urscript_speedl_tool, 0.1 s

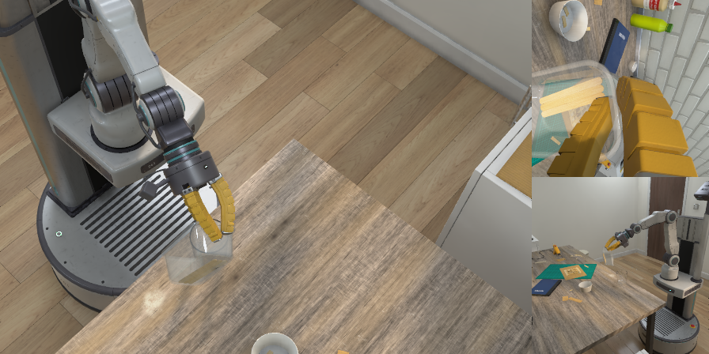R -41 1077 554, 43 51 -74, 59 -78 -20, 5. Camera 1352, 3 85 53, 100 -4 0

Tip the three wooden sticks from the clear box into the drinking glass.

speedl(in_tool([0.045, -0.010, -0.076, -0.44, -0.19, -0.25]), a=5)
rq_move(255)
